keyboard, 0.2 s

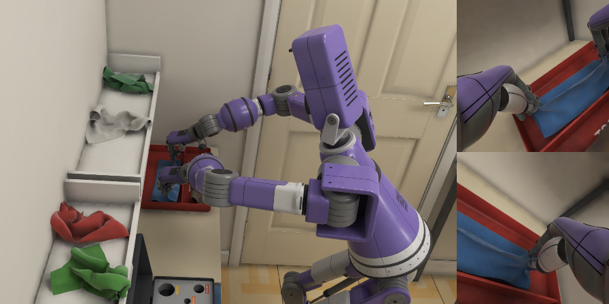R -93 1245 1642, -12 98 17, -97 -15 18, 0, tips 13 45 123, 21 50 126, 2 49 127, -13 46 122. L -92 1237 1444, -9 97 23, 96 14 -23, 0, tips 14 -51 123, 24 -52 126, 4 -51 126, -13 -47 122. Base. Camera 1305, 6 59 80, 100 -9 0

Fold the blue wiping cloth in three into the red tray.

R> a6 f5 w1 k1 l1 L> a8 f6
